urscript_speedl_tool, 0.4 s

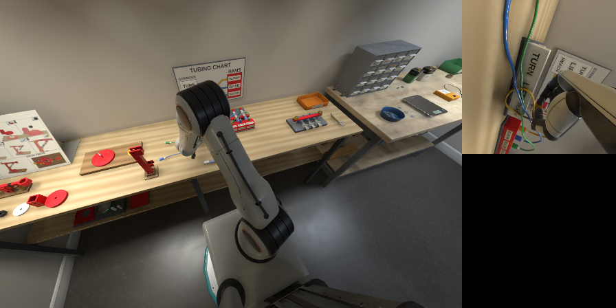R -94 660 713, 77 30 56, -58 -1 81, 0, tips 23 51 154, 26 79 157, 9 64 89, -14 61 79, -31 59 72. Base. Camera 1589, 0 81 59, 100 0 0

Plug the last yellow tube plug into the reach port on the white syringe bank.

speedl(in_tool([0.015, 0.000, 0.005, 0.00, 0.00, 0.00]), a=5)
rq_move(255)
set_thumb([0.000, 0.000, 0.000])
set_index([0.000, 0.000, 0.000])
set_middle([0.000, 0.000, 0.000])
set_ring([0.000, 0.000, 0.000])
set_little([0.000, 0.000, 0.000])
set_base([0.000, 0.000, 0.000])
